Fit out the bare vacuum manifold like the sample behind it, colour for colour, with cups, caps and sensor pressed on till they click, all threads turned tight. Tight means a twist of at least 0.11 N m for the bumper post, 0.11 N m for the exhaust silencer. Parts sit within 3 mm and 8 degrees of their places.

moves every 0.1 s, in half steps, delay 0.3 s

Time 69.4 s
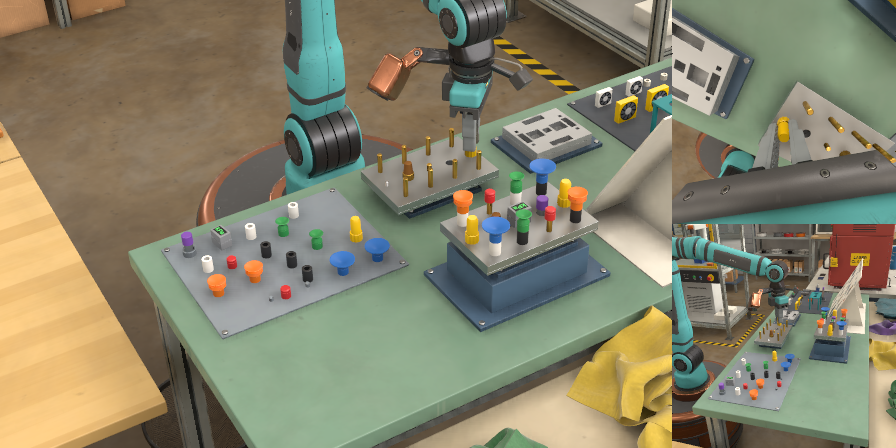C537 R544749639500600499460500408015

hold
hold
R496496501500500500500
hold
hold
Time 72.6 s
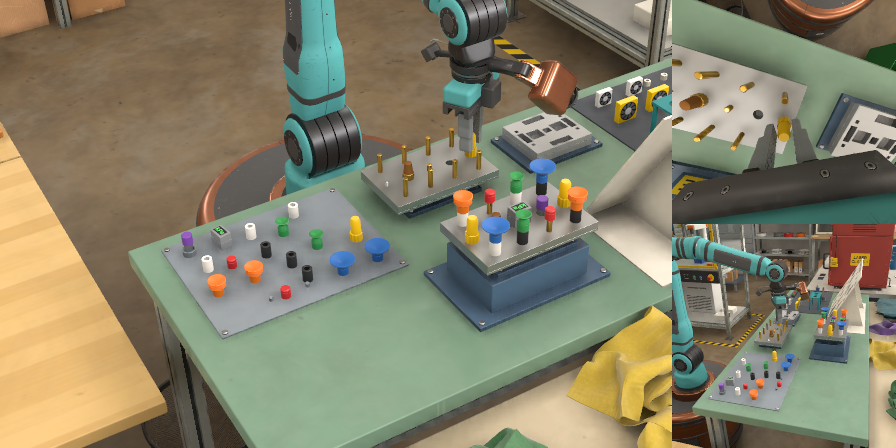C537 R544749639500600500543501590023

R499498503500360500500
R499498503500360500500
R498498501500360500500
R498498501500360500500
R498496501500362500500
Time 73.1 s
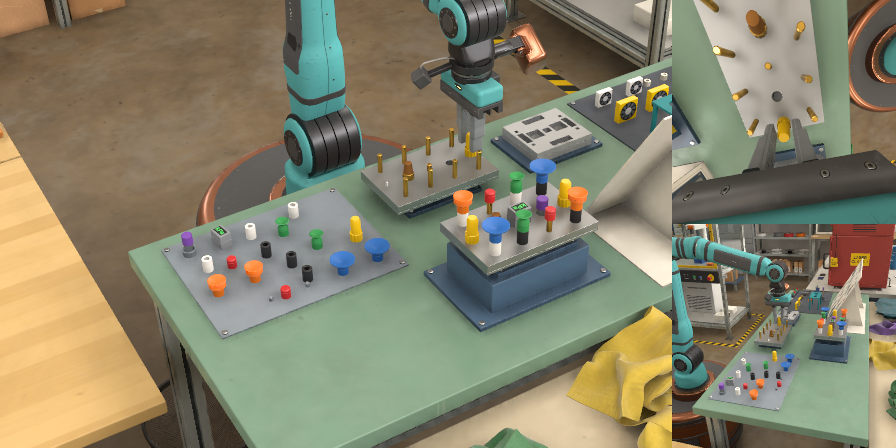C537 R544749639500600500444500583023

R499496503501366502500
R499496503501402502500
R501498502501446502500
hold
R499498503500496500485
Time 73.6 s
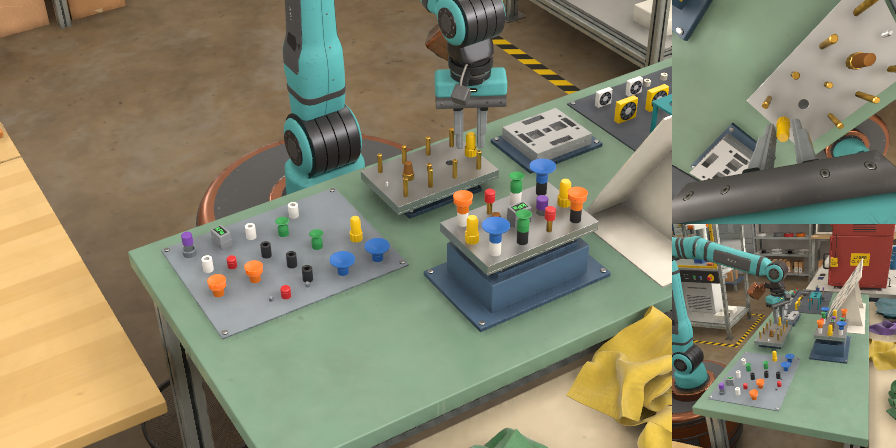C537 R543749639501600500400501494023

hold
hold
R498498501500502500500
hold
hold
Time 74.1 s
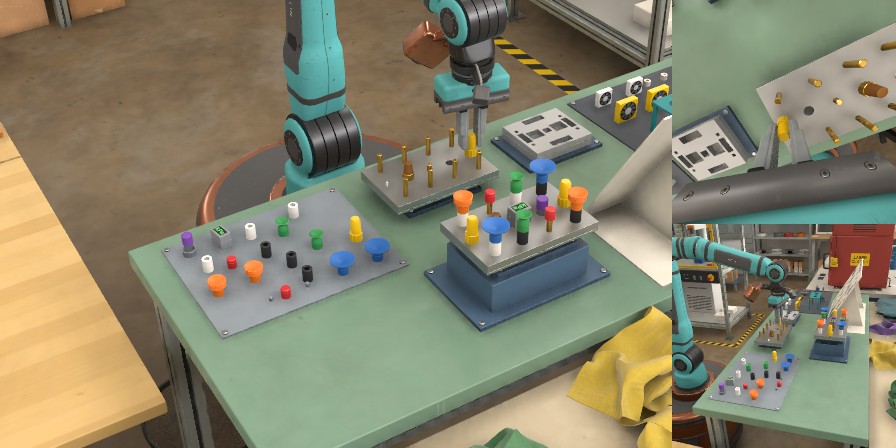C537 R544749639500600500404500471015

hold
R498498501500546500500
R498498501500590500500
R498498501500626500500
R498498501500636500500
R498498501500638500500
R498498501500638500500
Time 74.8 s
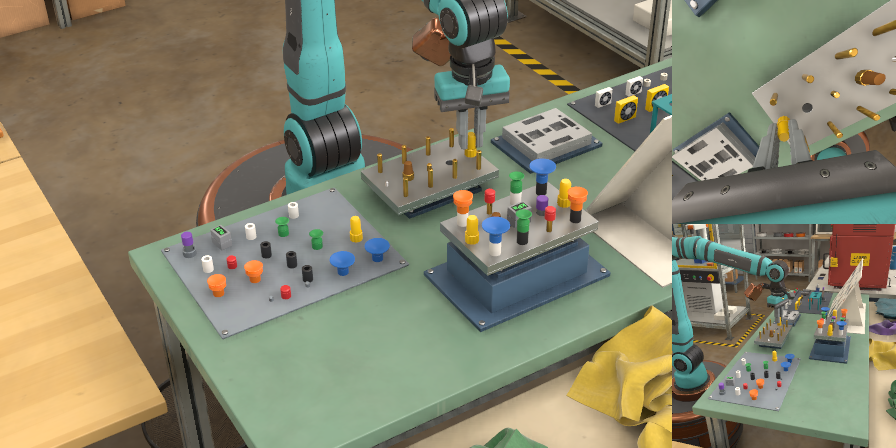C537 R544749639500600500400500492014

R498498501500638500500
R498498501500638500500
R498498501500638500500
R498498501500638500500
R498498501500638500500
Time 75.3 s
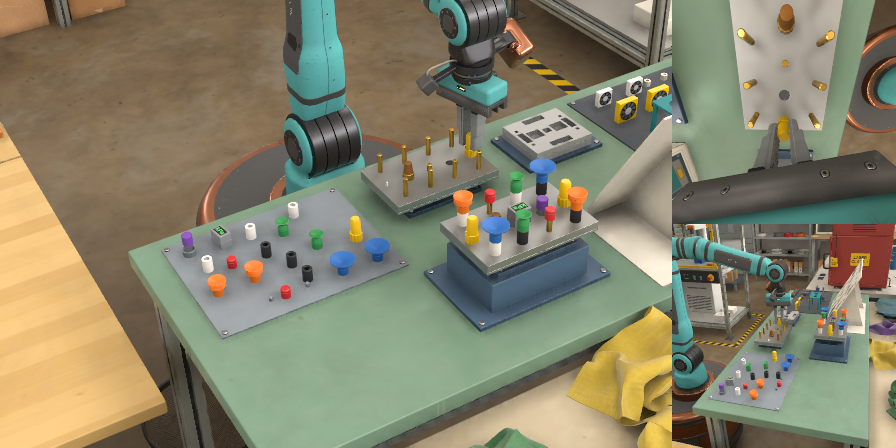C537 R544749639500600500440500580014

R498498501501638502500
R497498499501640502500
R497498499501640502500
R497498499499638503500
R497498499499638503500
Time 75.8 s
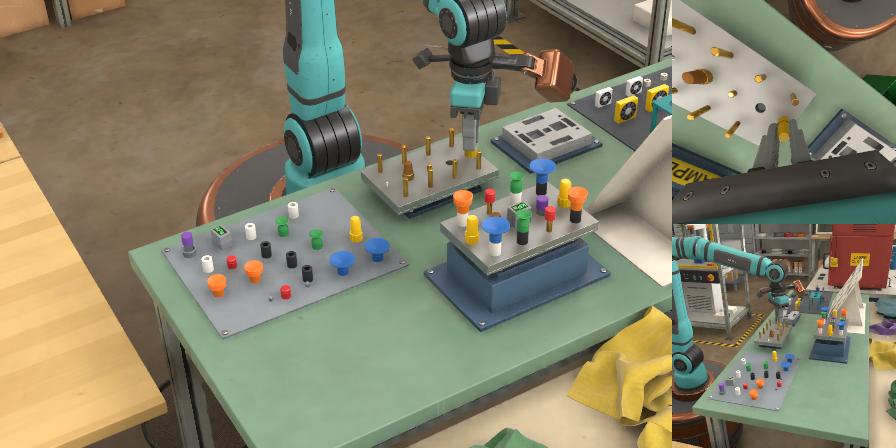C537 R544749639500600500537500593014

R497498499499638503500
R497496499498638501500
R497496499499638503500
R496496499499638503500
R496496499501640502500
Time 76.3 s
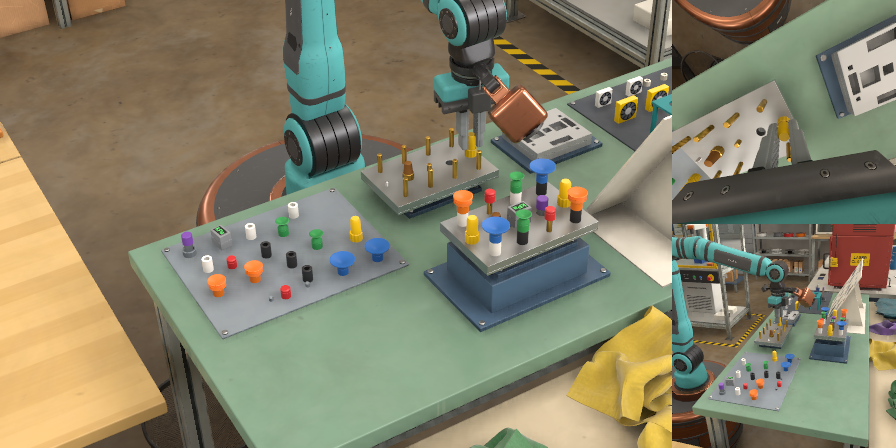C537 R544749639500600500599500517014

R496496499501640502500
R496496501501638502500
R496496501501638502500
R496496501501638502500
R496496501501638502500
